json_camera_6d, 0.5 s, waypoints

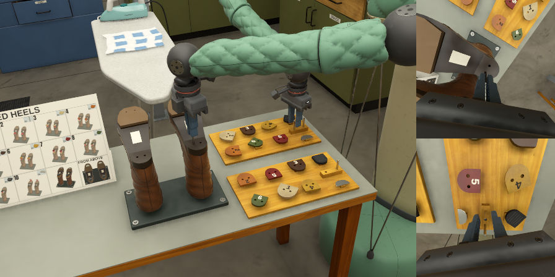R 320 -63 1514, 7 82 56, -53 -45 72, 26. L -43 -21 1131, 7 82 56, 54 44 -72, 5. Base. Camera 886, -7 -82 -57
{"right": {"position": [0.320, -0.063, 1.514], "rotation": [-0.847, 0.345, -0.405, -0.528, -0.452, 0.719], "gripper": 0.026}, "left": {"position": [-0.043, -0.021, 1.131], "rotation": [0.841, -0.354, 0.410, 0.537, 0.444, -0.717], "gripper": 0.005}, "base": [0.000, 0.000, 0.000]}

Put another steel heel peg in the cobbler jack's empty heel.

{"right": {"position": [0.319, -0.063, 1.514], "rotation": [-0.842, 0.355, -0.406, -0.534, -0.448, 0.717], "gripper": 0.000}, "left": {"position": [-0.043, -0.013, 1.136], "rotation": [0.839, -0.354, 0.414, 0.541, 0.449, -0.712], "gripper": 0.000}, "base": [0.000, 0.000, -0.001]}
